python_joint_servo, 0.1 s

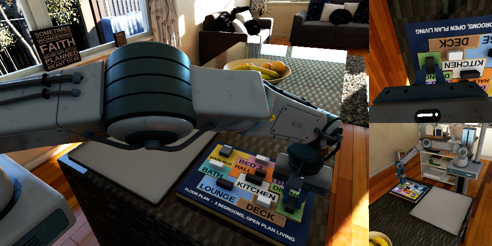R joints 66 76 40 58 -46 60 -27, 501 -506 49, 0 0 -100, 0 100 0, 21. Torso joints 536. Base. Camera 68 -491 532, 69 47 -55, 54 -84 -6
arm.servo_j([1.160, 1.321, 0.703, 1.010, -0.807, 1.052, -0.478])
arm.gripper.move(0.021)
torso.move(0.536)
base.move(0.000, 0.000, 0.000)

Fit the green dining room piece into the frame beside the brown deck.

arm.servo_j([1.163, 1.321, 0.702, 1.015, -0.808, 1.047, -0.478])
arm.gripper.move(0.000)
